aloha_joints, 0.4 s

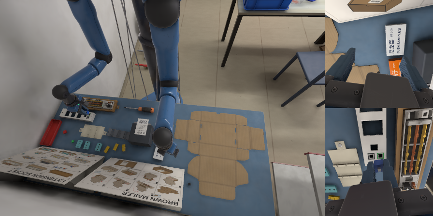R joints -2 -1 108 0 -107 65, 425 -203 80, 1 -1 -100, -89 -45 0, 19. L joints 25 -1 113 0 -112 -25, 388 360 107, 0 0 -100, 0 -100 0, 94. Torso joints 744. Base. Camera 504 496 921, -34 -30 -89, -50 86 -10
[0.438, -0.015, 1.972, 0.000, -1.957, -0.438, 1.00, -0.039, -0.021, 1.891, -0.006, -1.863, 1.142, 0.20, 0.744, 0.000, 0.000, 0.000]

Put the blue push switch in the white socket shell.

[0.438, -0.015, 1.972, 0.000, -1.957, -0.438, 1.00, -0.178, -0.226, 2.089, -0.004, -1.862, 1.346, 0.15, 0.744, 0.000, 0.000, 0.000]
